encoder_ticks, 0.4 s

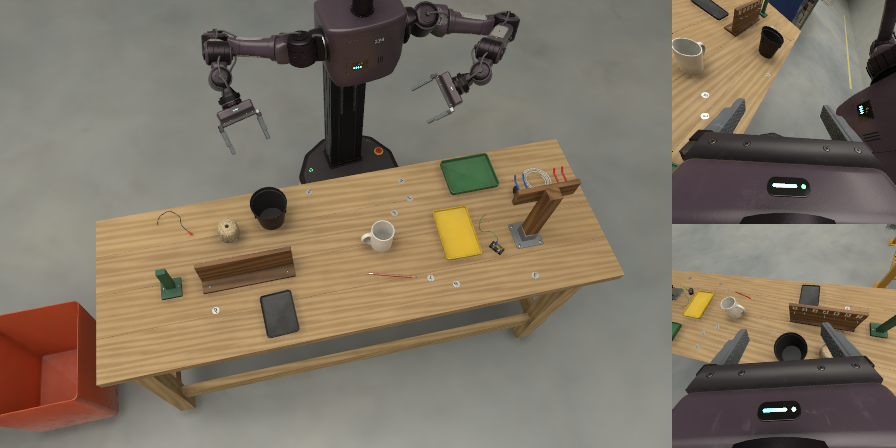R joints 101 117 -60 117 -73 21 -88, 397 -491 388, 79 16 -60, 17 -98 -3, 105. L joints 61 73 -39 124 -58 45 -83, 385 99 334, -7 -88 -47, -90 -15 42, 110. Torso joints 732. Base. Camera 1427 -558 1729, -45 15 -88, 32 95 0
3195,3385,1366,3377,1215,2288,1044,105,2737,2879,1609,3461,1390,2556,1101,110,732,0,0,2048

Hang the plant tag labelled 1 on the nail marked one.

3141,3344,1331,3491,1301,2209,1165,40,2742,2876,1611,3460,1386,2557,1105,110,730,0,0,2048
